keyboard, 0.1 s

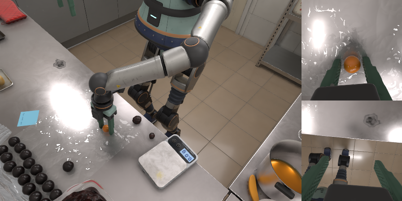R -306 418 798, 0 100 0, -70 0 71, 80. L -140 690 434, -4 100 -5, -83 -1 55, 37. Camera 705, 3 77 64, 100 -4 0

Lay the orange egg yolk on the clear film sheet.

L> r2
